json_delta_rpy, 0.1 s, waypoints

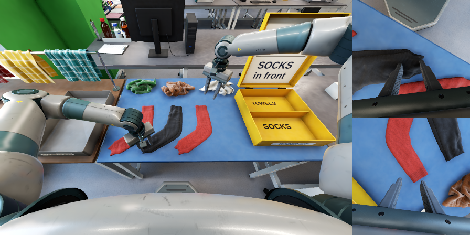R 635 -197 172, 1 0 -100, 65 76 1, 48. L 381 169 21, -1 0 -100, -61 79 0, 45. Base. Head 0 54. Camera 129 0 651, 58 0 -82, 0 -100 0

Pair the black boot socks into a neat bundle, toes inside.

{"right": {"position": {"x": 0.1, "y": 0.6, "z": -0.1}, "rotation": {"roll": 0.0, "pitch": 0.0, "yaw": 0.9}}, "left": {"position": {"x": 0.2, "y": 0.1, "z": -1.9}}, "base": {"forward": -0.4, "left": 0.5, "turn_left": 0.0}, "head": {"pan": 0.6, "tilt": -0.1}}
